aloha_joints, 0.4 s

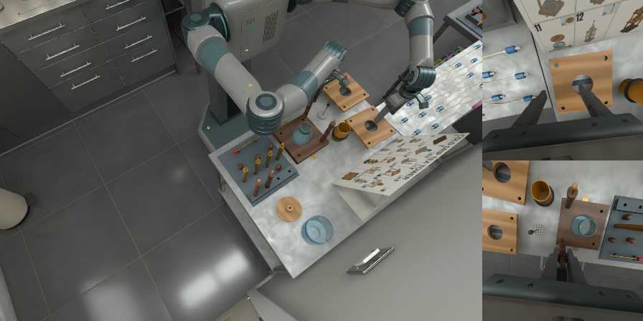R joints 97 8 -92 116 -84 86 -72, 425 66 973, -1 0 -100, 0 -100 0, 21. L joints 90 52 -100 93 -91 80 -143, 633 365 873, 0 0 -100, -8 -100 0, 83. Torso joints 684. Base. Camera 805 -566 1901, -31 23 -92, 56 83 2
[1.567, 0.909, -1.741, 1.631, -1.586, 1.397, -2.493, 0.64, 1.696, 0.134, -1.601, 2.026, -1.461, 1.504, -1.258, 0.16, 0.684, 0.000, 0.000, 0.000]

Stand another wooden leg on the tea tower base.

[1.567, 0.909, -1.741, 1.632, -1.586, 1.397, -2.493, 0.64, 1.680, 0.134, -1.616, 2.022, -1.484, 1.496, -1.262, 0.09, 0.684, 0.000, 0.000, 0.000]
